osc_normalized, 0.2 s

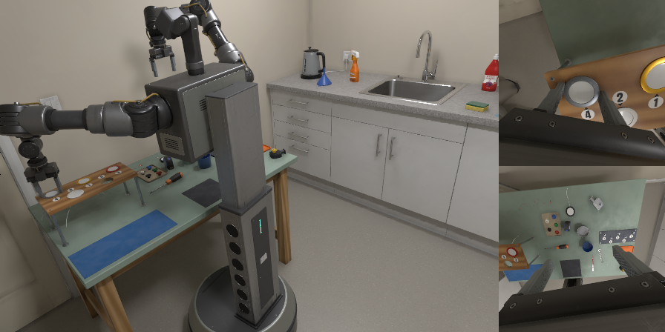R 563 -265 515, 0 0 -100, 0 -100 0, 110. L 558 450 187, 0 0 -100, -57 -82 0, 64. Base. Camera -879 864 870, 57 -68 -47, -79 -60 -10

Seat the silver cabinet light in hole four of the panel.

[0.000, 0.000, 0.000, 0.000, 0.000, 0.000, -1.00, -0.005, -0.001, -0.001, -0.015, 0.003, 0.001, -0.37, 0.000, 0.000, 0.000]
